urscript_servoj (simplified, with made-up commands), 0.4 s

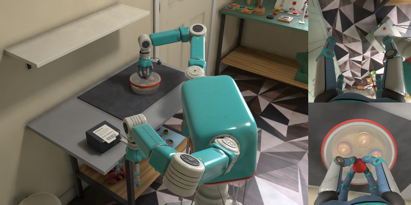R joints 93 126 -90 115 107 -82 -12, 301 -560 86, 1 1 -100, 95 32 1, 20, tips 0 -17 123, 17 0 123, 0 16 123, -16 0 123. L joints 124 77 -94 126 -62 81 -21, 371 227 146, 1 0 -100, 0 -100 0, 126, tips 0 73 123, 73 0 123, 0 -73 123, -73 0 123. Torso joints 258. Base. Camera 369 1126 1081, -6 -82 -57, -100 7 0
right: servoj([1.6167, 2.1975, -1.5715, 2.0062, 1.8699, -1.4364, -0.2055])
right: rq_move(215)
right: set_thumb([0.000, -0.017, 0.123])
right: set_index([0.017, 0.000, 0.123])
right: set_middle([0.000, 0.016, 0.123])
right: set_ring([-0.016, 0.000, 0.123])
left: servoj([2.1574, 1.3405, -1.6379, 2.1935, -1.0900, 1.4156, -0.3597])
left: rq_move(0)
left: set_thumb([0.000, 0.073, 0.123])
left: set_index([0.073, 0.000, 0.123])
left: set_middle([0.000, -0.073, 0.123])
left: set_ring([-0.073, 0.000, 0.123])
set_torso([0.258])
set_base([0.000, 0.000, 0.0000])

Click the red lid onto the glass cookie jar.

right: servoj([1.6049, 2.1930, -1.5883, 2.0070, 1.8632, -1.4109, -0.2084])
right: rq_move(247)
right: set_thumb([0.000, -0.008, 0.119])
right: set_index([0.003, 0.000, 0.116])
right: set_middle([0.001, 0.002, 0.116])
right: set_ring([-0.004, 0.000, 0.117])
left: servoj([2.1577, 1.3366, -1.6379, 2.1906, -1.0894, 1.4163, -0.3588])
set_base([0.000, 0.000, -0.0001])
